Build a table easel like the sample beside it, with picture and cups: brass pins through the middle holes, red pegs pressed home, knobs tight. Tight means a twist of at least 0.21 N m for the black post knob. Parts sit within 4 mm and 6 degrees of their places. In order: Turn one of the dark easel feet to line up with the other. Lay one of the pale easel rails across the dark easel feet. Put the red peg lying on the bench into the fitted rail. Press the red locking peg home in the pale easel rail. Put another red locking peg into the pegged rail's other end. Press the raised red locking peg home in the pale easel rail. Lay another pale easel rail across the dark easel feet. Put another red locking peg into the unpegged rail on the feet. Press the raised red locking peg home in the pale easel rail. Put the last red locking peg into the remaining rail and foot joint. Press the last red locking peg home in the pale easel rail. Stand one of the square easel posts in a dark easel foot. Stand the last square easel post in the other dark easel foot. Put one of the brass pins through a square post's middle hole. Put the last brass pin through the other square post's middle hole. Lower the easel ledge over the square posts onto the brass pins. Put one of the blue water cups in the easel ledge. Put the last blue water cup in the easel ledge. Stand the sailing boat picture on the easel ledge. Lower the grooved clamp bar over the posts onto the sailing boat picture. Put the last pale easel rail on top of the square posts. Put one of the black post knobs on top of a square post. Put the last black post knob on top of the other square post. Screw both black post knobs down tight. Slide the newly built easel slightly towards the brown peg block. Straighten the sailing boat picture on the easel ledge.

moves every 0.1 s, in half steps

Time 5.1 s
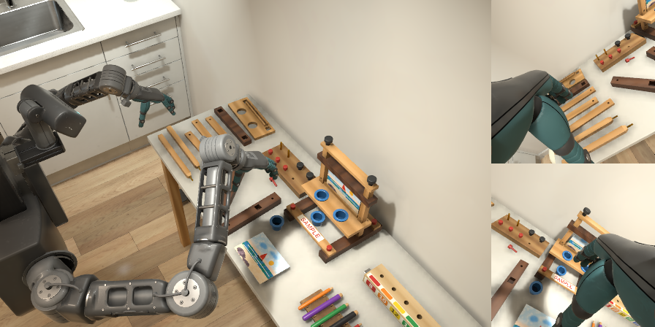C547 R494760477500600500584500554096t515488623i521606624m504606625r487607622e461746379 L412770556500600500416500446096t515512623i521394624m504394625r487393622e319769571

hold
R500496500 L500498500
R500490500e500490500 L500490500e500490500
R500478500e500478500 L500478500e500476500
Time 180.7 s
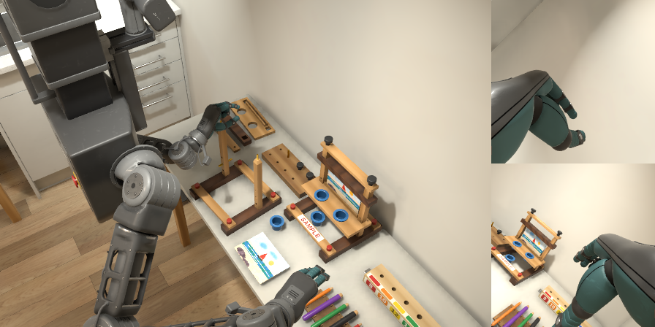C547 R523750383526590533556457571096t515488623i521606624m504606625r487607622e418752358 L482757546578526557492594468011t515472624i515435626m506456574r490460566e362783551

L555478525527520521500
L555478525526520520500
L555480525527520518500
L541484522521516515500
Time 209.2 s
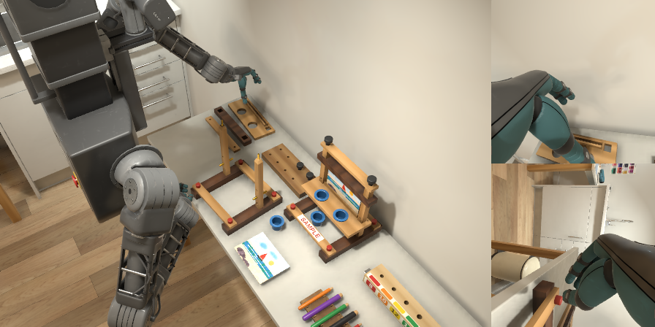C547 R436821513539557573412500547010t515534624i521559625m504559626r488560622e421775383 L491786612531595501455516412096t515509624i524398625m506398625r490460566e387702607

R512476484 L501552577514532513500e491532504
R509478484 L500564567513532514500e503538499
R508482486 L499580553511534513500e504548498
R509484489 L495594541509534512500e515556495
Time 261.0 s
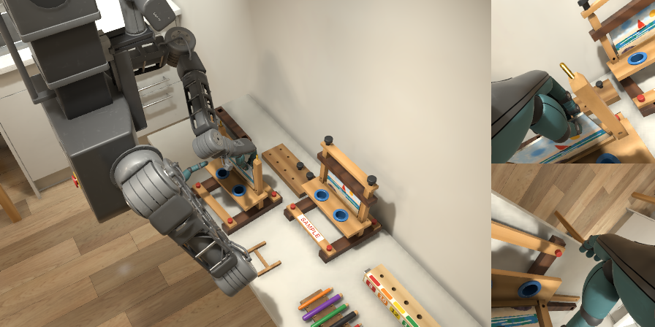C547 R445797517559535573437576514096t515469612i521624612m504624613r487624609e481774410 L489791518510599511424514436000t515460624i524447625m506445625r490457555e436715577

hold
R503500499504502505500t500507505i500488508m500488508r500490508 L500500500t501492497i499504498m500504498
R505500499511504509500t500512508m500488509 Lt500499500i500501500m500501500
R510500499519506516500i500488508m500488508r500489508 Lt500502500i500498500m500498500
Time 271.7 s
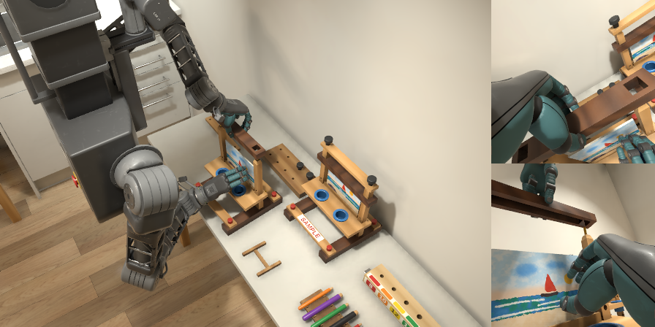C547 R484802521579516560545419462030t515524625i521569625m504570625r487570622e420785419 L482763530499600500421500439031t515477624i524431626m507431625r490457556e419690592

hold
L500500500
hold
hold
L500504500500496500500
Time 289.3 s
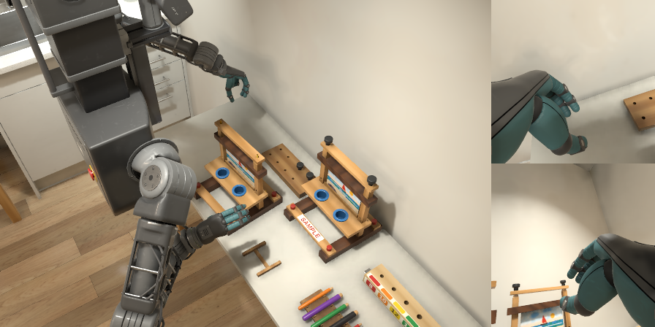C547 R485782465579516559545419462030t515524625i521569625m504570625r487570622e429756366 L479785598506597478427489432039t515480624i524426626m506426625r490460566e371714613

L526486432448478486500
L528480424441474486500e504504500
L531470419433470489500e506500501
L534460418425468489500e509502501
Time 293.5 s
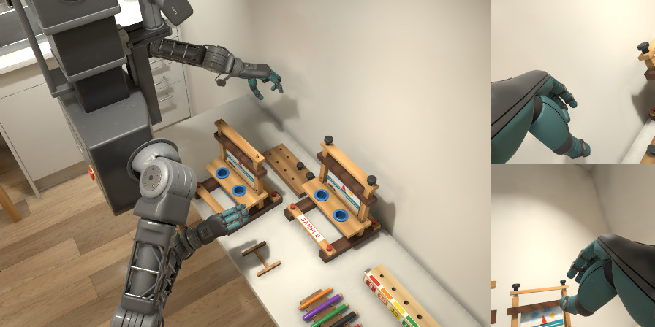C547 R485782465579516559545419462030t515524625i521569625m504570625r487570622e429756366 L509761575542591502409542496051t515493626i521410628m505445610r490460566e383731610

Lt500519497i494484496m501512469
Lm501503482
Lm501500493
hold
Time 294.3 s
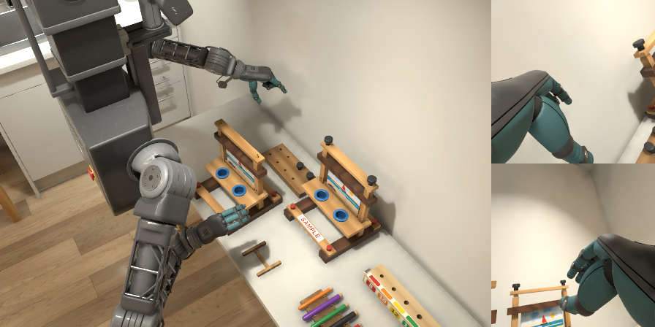C547 R485782465579516559545419462030t515524625i521569625m504570625r487570622e429756366 L510765574540592501408540499052t515498625i515405626m506456575r490460566e385732610

L543580474504520516500t500490500i500510500
L548590470503524518500t500488500i500510500
L549592468505524519500i500511500
L548594470505522519500t500498500i500509500
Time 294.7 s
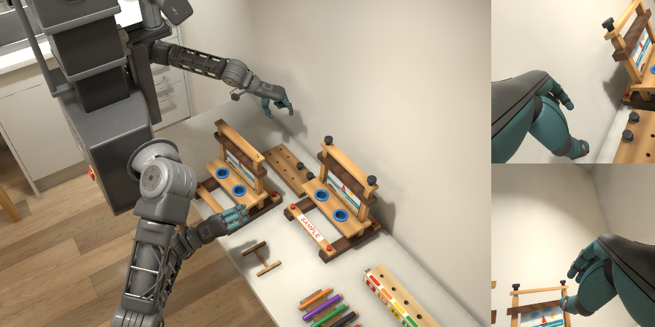C547 R485782465579516559545419462030t515524625i521569625m504570625r487570622e429756366 L519783568527596499405527515033t515485625i515418626m506456575r490460566e399736606

L549594468505524519500t500498500i500505500
L549594468504524521500t500500499
L549592468505524519500t501494499i501507499m500500498r500500499e589508455
L549594468505522519500t500499500i500501500m499500500r500500501
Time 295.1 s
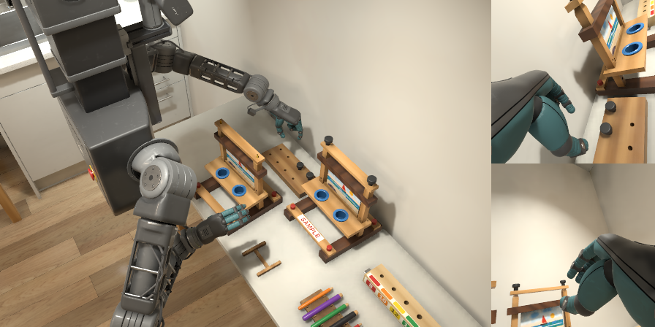C547 R485782465579516559545419462030t515524625i521569625m504570625r487570622e429756366 L529803562512599498406512532027t515483624i515425626m506456574r490460565e417738598

L548592470505522519500i500499500r500500501
L537586473504518516500m500500501
L524576482503514511500
L513552494
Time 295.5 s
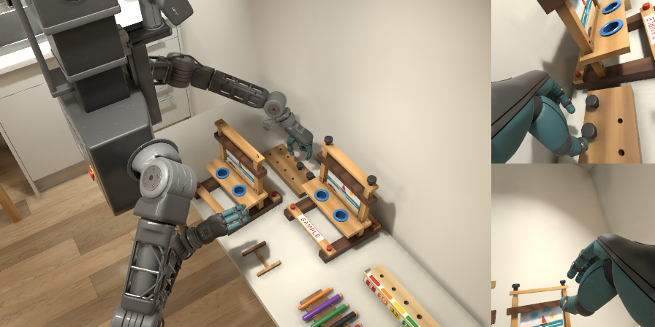C547 R485782465579516559545419462030t515524625i521569625m504570625r487570622e429756366 L536821556500600500411501545028t515483625i515424626m506456574r490460566e432744584

L504530500502502501500
L501512503
hold
hold
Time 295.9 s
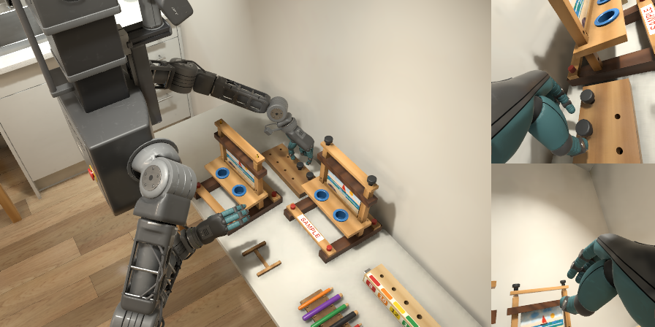C547 R485782465579516559545419462030t515524625i521569625m504570625r487570622e429756366 L537826556500600500411500546028t515483625i515424626m506456574r490460566e433746581

hold
L500504500
L500512500
L500522500
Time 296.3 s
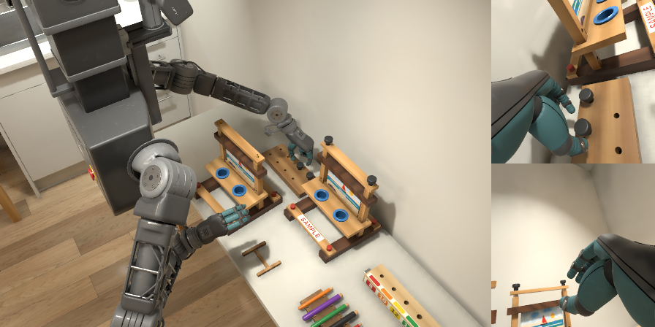C547 R485782465579516559545419462030t515524625i521569625m504570625r487570622e429756366 L537827556500600501411500546028t515483625i515424626m506456574r490460566e434746580

L500528500
L500524500
L500516500
L500508500
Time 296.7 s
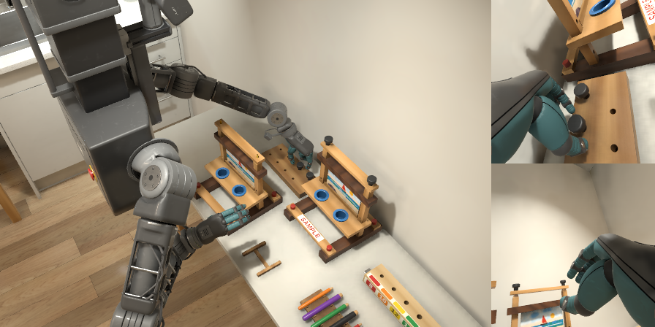C547 R485782465579516559545419462030t515524625i521569625m504570625r487570622e429756366 L537832556500600501411500546028t515483625i515424626m506456574r490460566e434749577

hold
L500500500
hold
Lt500494500i500505500
hold
Lt500494500i500505500
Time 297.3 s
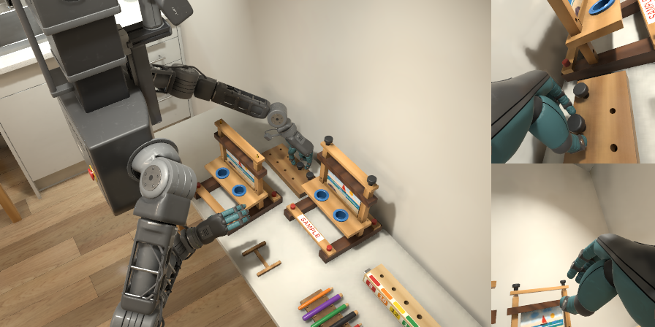C547 R485782465579516559545419462030t515524625i521569625m504570625r487570622e429756366 L537832556500600501411500546021t515478625i515428626m506456574r490460566e434749577

Lt500495500i500505500
Lt500495500i500505500
Lt500495500i500506500
Lt500495500i500506500
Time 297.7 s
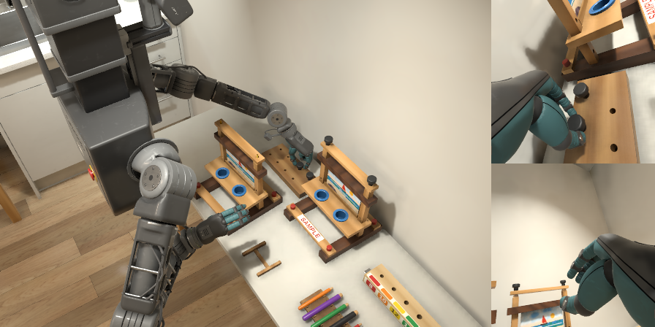C547 R485782465579516559545419462030t515524625i521569625m504570625r487570622e429756366 L537832556500600501411500546013t515473625i515433626m506456574r490460566e434749577

Lt500498499i500502499
Lt500494498i500506498m500500499r500500499
Lt501489497i501511497m500500497r500500497
L500498500t501486496i502513496
L500486500m500500497r500500497
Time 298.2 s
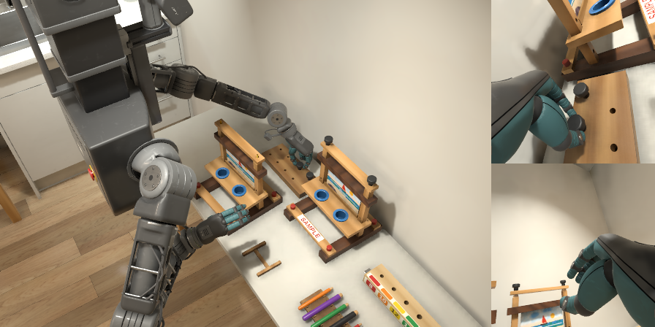C547 R485782465579516559545419462030t515524625i521569625m504570625r487570622e429756366 L537832556500600501411500546012t515472624i515435625m506456572r490460564e434749577

L496468500m500500497r500500497
L479444500m500500497r500500497e477468551
L459426499500502500500t501487497m500500497r500500497e459458571
L438418499e444456576
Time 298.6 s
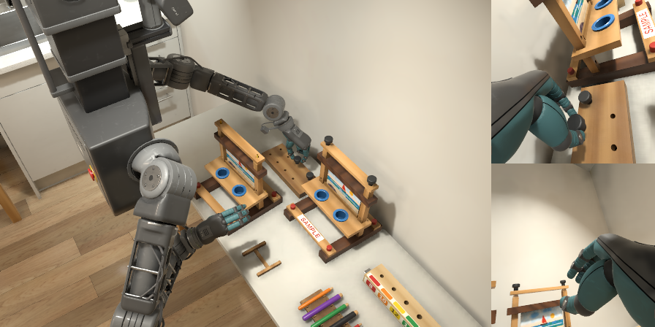C547 R485782465579516559545419462030t515524625i521569625m504570625r487570622e429756366 L532821556500600501411500546011t515472624i516435625m506456568r490460560e429743587

L427422494499502502500m500500497r500499497
L421424493499502502500
L421424493499504502500m500500497r500499498
L422422494
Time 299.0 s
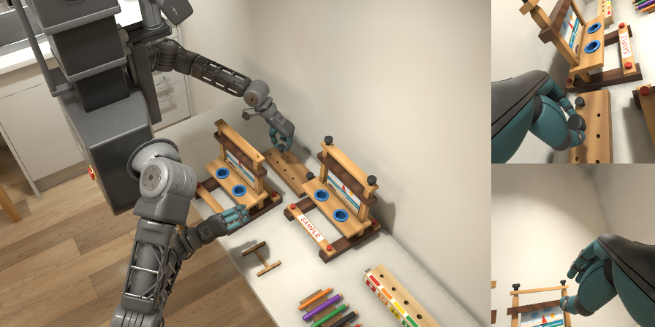C547 R485782465579516559545419462030t515524625i521569625m504570625r487570622e429755366 L516804554500600501412500547011t515472624i516435625m507456565r490459557e415735600

L422424494m500499498r500499499
L422424494499502502500
L422424494499504502500e437460533
L422424494e435460529
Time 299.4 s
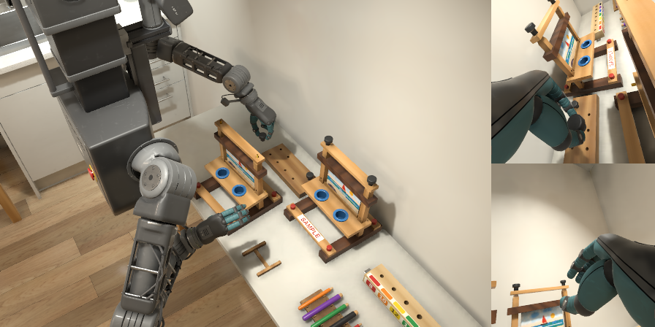C547 R485782465579516559545419462030t515524625i521569625m504570625r487570622e429755366 L500788553500600500413500549012t515472624i516435625m507455563r490458556e401728608

L422422494e435458525
L421424493499504502500
L422424494
L422424494
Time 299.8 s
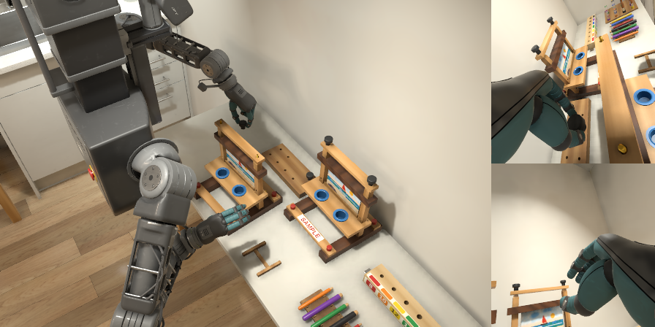C547 R485782465579516559545419462030t515524625i521569625m504570625r487570622e429756366 L483772552500600500414500550012t515472624i516435625m507455563r490458556e387719613

L424428495499502502500
L431448495499504502500
L445474496
L469498498
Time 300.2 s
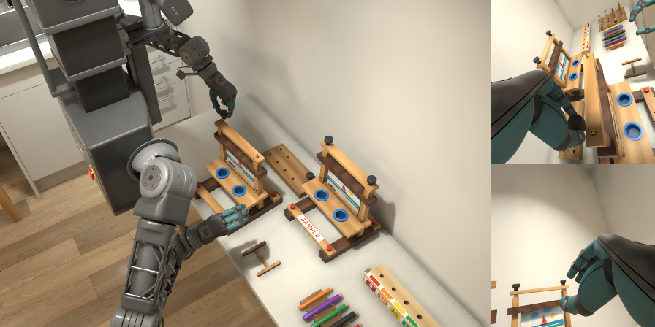C547 R485782465579516559545419462030t515524625i521569625m504570625r487570622e429756366 L469761550500600500414500552012t515472624i516435625m507455563r490458556e374714613

L488510500
L500512500
hold
hold
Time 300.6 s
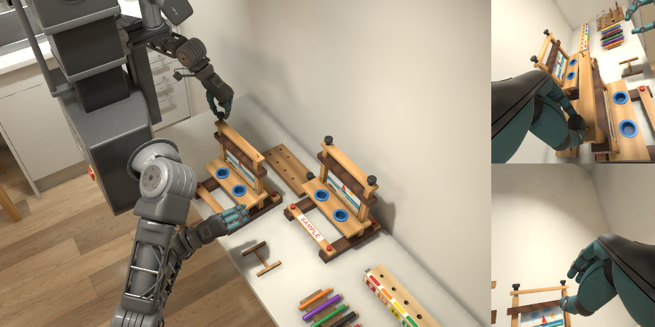C547 R485782465579516559545419462030t515524625i521569625m504570625r487570622e429756366 L467763550499600500415500552012t515472624i516435625m507455563r490458556e372714613

hold
L500500500498500499500
L498504496497500498500
L496506495495500497500
L497510498
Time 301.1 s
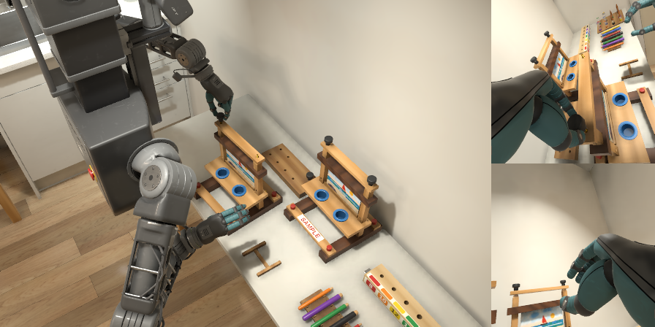C547 R485782465579516559545419462030t515524625i521569625m504570625r487570622e429756366 L467763550501600497415502552012t515472624i516435625m507455563r490458556e371715613

L500510500
L502510501
L500508500
hold
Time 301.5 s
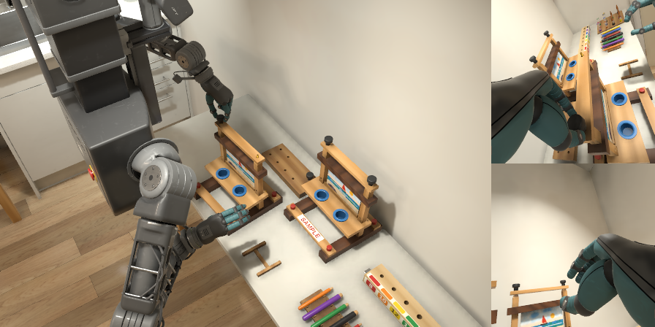C547 R485782465579516559545419462030t515524625i521569625m504570625r487570622e429756366 L467765550501600497415502552012t515472624i516435625m507455563r490458556e371715613

hold
L503500502503512502500
L506500501505526503500
L506502501503552502500
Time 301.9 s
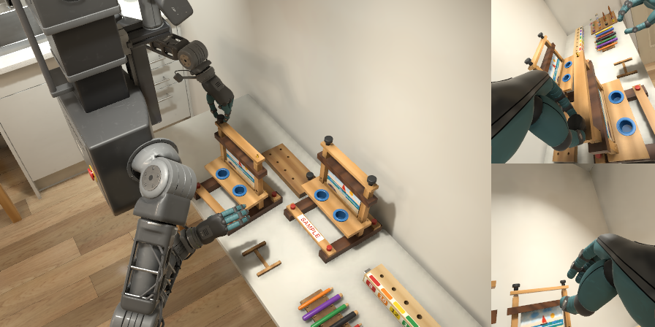C547 R485782465579516559545419462030t515524625i521569625m504570625r487570622e429756366 L468765550499600499419500559012t515472624i516435625m507455563r490458556e373715613

L502502501503574499500
L500500500500588500500e552504502
L500500500500598500500
L502500501500602500500
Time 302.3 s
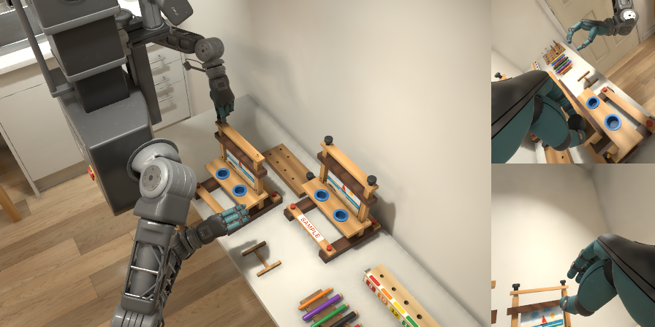C547 R485782465579516559545419462030t515524625i521569625m504570625r487570622e429756366 L468766550499600500467500595012t516472624i516435625m507455563r490458556e384717613

L501502498500604500500
L501502498500604500500
L500500500500604500500e596504477
L500500500500604500500
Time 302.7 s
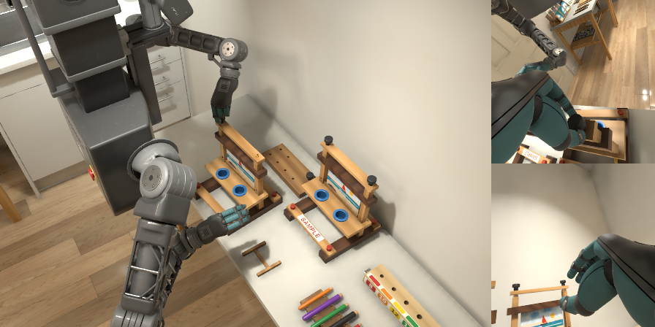C547 R485782465579516559545419462030t515524625i521569625m504570625r487570622e429756366 L468766550500600500541500591012t516472624i515435625m507455563r490458556e403720610

L500500500500604500500
L501500498500604500500e583472469
L501500498503604499500e575424474
L501500503503578499500e553426480
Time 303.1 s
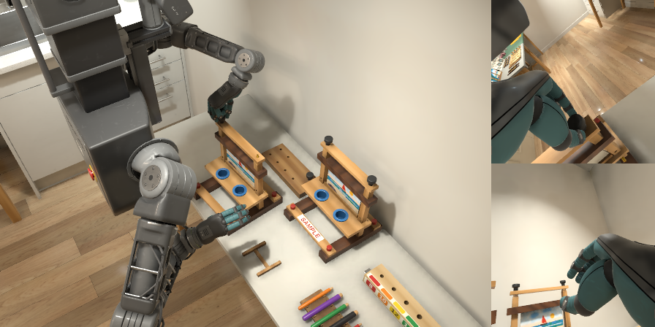C547 R485782465579516559545419462030t515524625i521569625m504570625r487570622e429756366 L468766550500600500593500538012t516472624i515435625m507455563r490458556e420713604

L501500503502536501500
hold
L500500500500500500500
hold
hold
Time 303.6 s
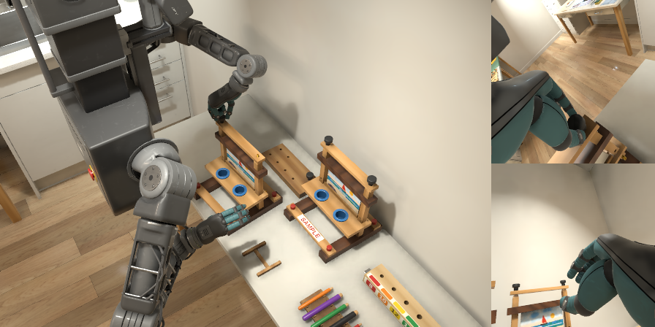C547 R485782465579516559545419462030t515524625i521569625m504570625r487570622e429756366 L468766550499600500597501523012t516472624i515435625m507455563r490458556e423709603

R505500503498496499500
R512502507497492501500
R521504512496488500500e512498495
R527506518492484498500e515498495 Lt499487497r499499499
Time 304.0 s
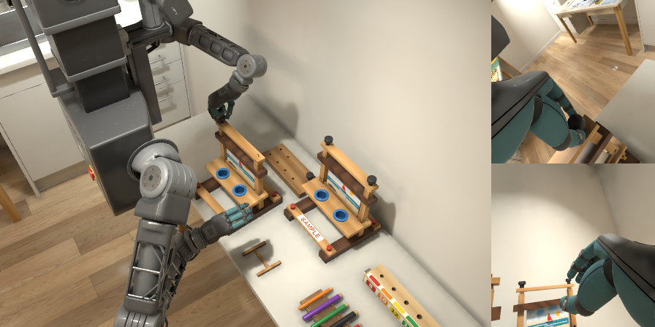C547 R488782467575517564547418467030t515524625i521569625m504570625r487570622e431755365 L468766550499600500597500523012t516472624i515435625m507455563r490458556e423709603

R533508524489478498500e524496491
R539508525487474499500e532492489
R544508528486470501500e536490486
R546510529483468502500e541488485
